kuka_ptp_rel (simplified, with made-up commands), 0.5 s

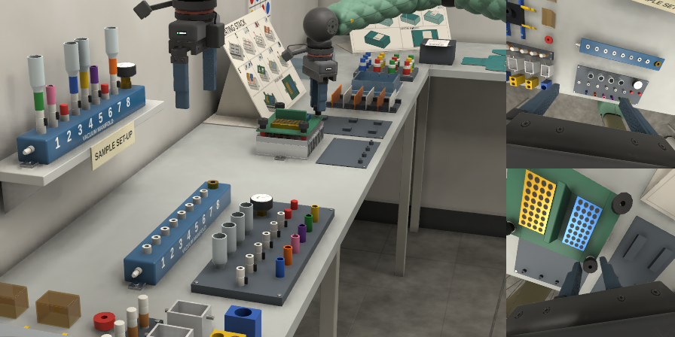R joints 94 57 -99 117 -91 84 -158, 683 -264 95, 0 0 -100, 62 -79 0, 34. L joints -21 121 20 102 118 -81 21, 693 556 330, 0 0 -100, 0 -100 0, 110. Torso joints 650. Base. Camera 195 1803 678, 29 -90 -34, -95 -31 0

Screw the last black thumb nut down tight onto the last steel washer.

R: PTP_REL {A1 0.22, A2 -0.05, A3 0.21, A4 0.09, A5 -0.07, A6 0.35, A7 53.41}
R: GRIP(15.7)
L: PTP_REL {A1 0.05, A2 -0.05, A3 0.36, A4 -0.18, A5 0.05, A6 -0.46, A7 -0.01}
SET_torso({t1 -4.0})
